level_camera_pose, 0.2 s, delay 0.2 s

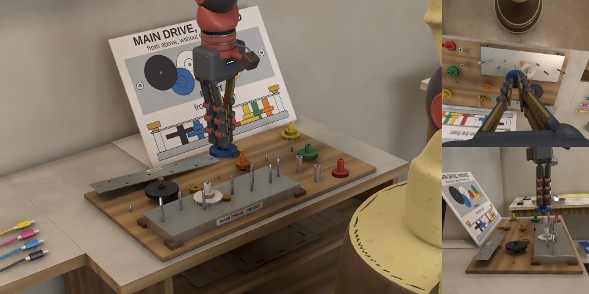R -16 575 1272, 1 100 1, -71 1 -71, 11. Camera 732, -1 43 90, 100 3 0
R496644568501600501429501429011

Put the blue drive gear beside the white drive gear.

R487645551500600500429500429000
